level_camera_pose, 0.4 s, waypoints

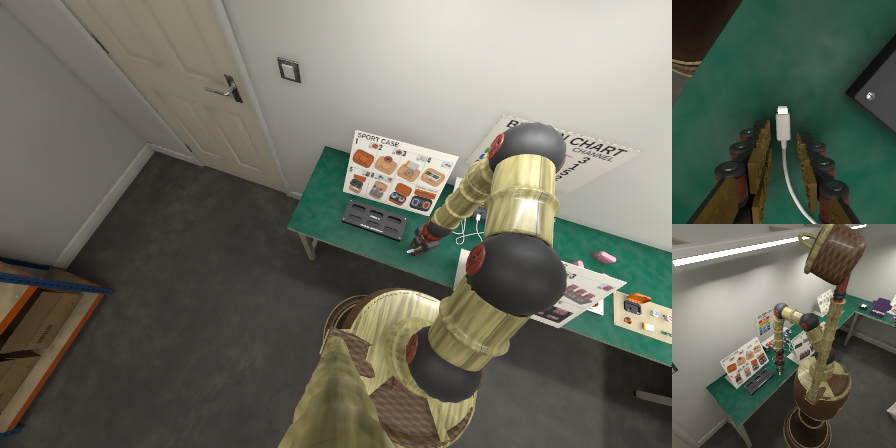R 343 1070 296, 0 100 -1, -34 1 94, 23. Base. Camera 1096, 0 93 36, 100 0 0
R586767324500600499466501594023 B500500500

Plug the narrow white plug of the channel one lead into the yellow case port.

R586770324500600499465500594023
